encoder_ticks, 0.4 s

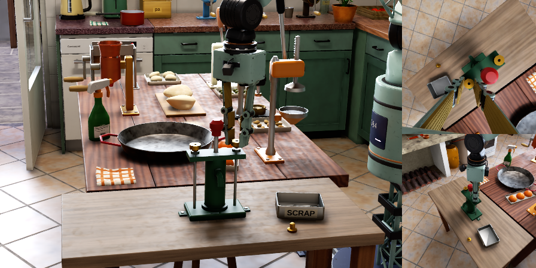R joints -31 44 91 0 45 -14, 763 433 984, 0 0 -100, 71 -71 0, 31. Torso joints 160. Camera 1191 2127 1562, -18 -93 -31, -98 19 1
1701,2551,3080,2051,2559,1883,31,160

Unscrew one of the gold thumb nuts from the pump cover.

1700,2551,3081,2050,2557,2184,42,160
